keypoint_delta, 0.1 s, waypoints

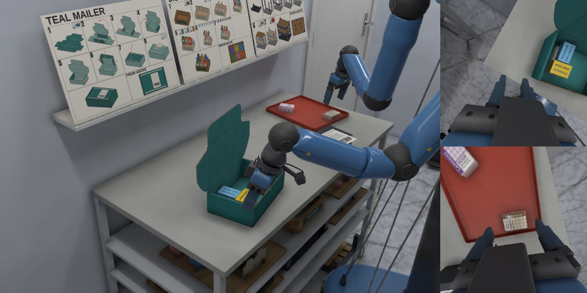R 520 742 1819, -13 98 16, 79 1 62, 90. L 81 685 945, -33 94 12, 34 0 94, 34. Base. Camera 840, 0 48 88, 100 0 0

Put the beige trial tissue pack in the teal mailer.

R501547499501500498499499501 L500500500 B500500500
